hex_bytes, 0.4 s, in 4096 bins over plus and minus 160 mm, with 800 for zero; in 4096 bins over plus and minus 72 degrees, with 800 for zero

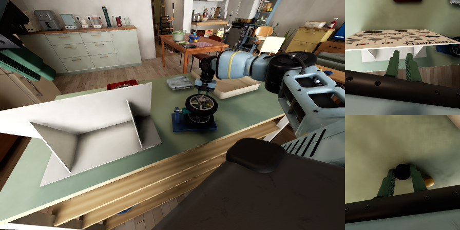R 183 415 592, -1 100 -1, 94 1 -33, 32. L -239 85 202, -7 85 52, 99 0 12, 15. Base. Camera 428, 0 68 73, 100 0 0

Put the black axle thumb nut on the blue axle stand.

7FF7FF776800800800FFF800800800800800800DCC800800800
